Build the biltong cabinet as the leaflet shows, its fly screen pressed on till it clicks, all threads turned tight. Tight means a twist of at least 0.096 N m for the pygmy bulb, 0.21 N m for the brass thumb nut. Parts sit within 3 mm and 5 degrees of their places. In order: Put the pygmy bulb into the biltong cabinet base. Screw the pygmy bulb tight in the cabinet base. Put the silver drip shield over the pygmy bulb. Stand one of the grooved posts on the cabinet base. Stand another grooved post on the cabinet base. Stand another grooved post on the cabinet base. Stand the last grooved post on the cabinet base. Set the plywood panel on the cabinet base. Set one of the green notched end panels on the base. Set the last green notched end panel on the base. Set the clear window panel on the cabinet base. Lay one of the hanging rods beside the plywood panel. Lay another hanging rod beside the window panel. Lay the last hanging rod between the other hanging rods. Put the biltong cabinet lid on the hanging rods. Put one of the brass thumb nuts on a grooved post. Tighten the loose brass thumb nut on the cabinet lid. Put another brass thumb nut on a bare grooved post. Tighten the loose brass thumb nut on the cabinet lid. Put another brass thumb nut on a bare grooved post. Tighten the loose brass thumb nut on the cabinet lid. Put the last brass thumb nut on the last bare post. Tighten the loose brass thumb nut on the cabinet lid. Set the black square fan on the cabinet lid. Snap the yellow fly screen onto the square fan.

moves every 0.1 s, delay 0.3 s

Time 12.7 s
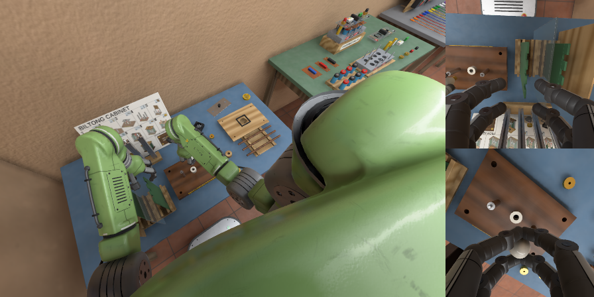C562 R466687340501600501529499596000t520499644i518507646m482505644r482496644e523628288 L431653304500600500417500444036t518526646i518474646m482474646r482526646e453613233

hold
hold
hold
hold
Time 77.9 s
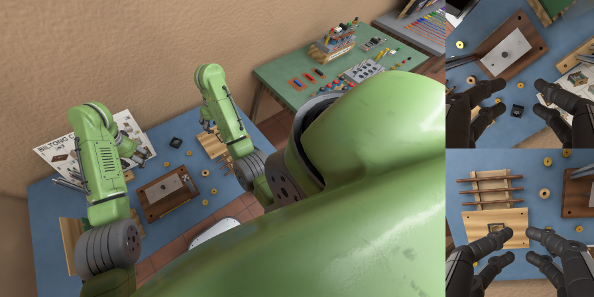C562 R494652362500600500414500449015t518484647i518515646m482515646r482485646e527617298 L418650320501600499402501518036t518526647i518474647m482474646r482526646e446604249

L439506504501530501500
L443505503501528501500
L449505503501525501500
L458504503501520501500
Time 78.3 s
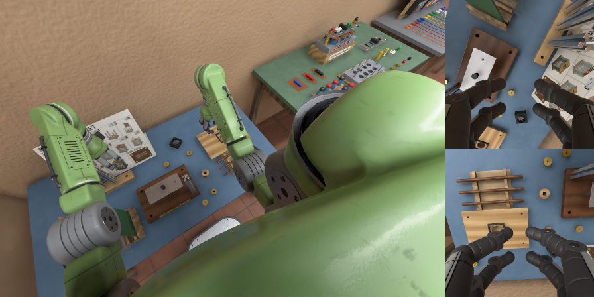C562 R494652362500600500414500449015t518484647i518515646m482515646r482485646e527617297 L392653322501600499419501559036t518526647i518474647m482474646r482526646e434600256

Re499499501 L468503503501516502500e479497512
L479502502501511502500e486500508
Re499499502 L488500501501507501500e491500505
L495499500
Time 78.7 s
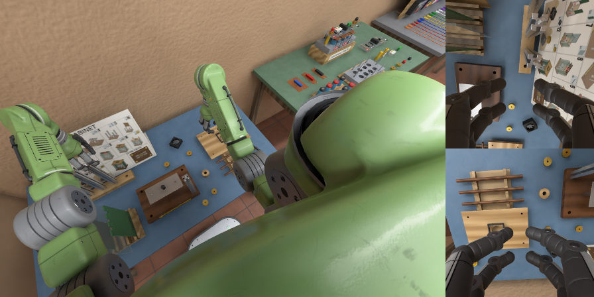C562 R494652362500600500414500449015t518484647i518515646m482515646r482485646e527617297 L372655323501600499443501582036t518526647i518474647m482474646r482526646e421594263

hold
hold
hold
hold
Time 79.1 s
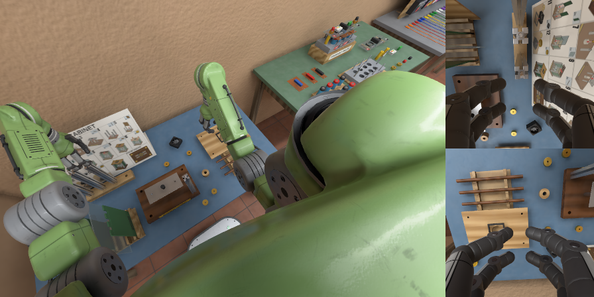C562 R494651362500600500414500449015t518484647i518515646m482515646r482485646e527616297 L366655324500600500451500587036t518526647i518474647m482474646r482526646e417593265

hold
L502500500
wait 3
L500507499500498500500
L499515500500496500500
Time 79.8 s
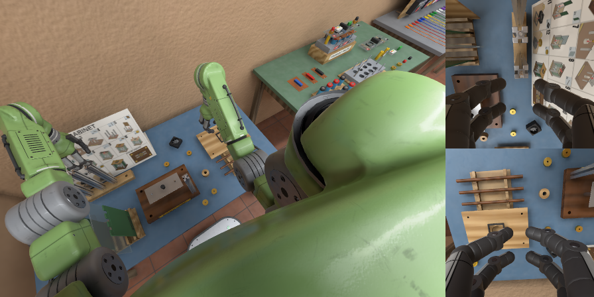C562 R494651362500600500414500449015t518484647i518515646m482515646r482485646e527616297 L367655324500600500450500587036t518526647i518474647m482474646r482526646e417593265

L498519500500495500500
L498519500
L500520499
L501519498500499501500t500497500i500503500m500502500r500498500
